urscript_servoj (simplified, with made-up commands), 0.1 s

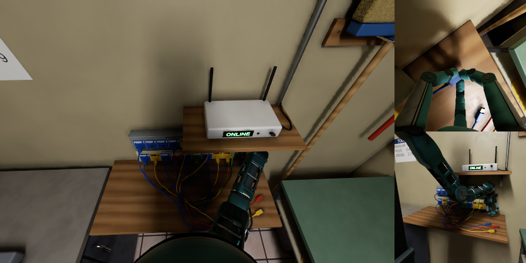R joints 31 30 69 27 -66 112, 573 -268 925, 13 -27 -96, -89 -45 1, 9, tips 0 -14 152, 6 3 149, -15 9 152. Torso joints 779. Base. Camera 110 -2 1678, 68 -2 -73, -3 -100 0
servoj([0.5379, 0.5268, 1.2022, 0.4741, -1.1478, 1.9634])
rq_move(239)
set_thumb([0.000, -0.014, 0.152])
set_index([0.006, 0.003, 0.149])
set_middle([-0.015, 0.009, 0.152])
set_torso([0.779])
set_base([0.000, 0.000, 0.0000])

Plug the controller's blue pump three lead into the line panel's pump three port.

servoj([0.5382, 0.5286, 1.2190, 0.4709, -1.1649, 1.9725])
rq_move(255)
set_thumb([0.000, -0.004, 0.147])
set_index([0.005, 0.003, 0.149])
set_middle([-0.002, -0.001, 0.144])
set_base([0.000, 0.000, -0.0006])
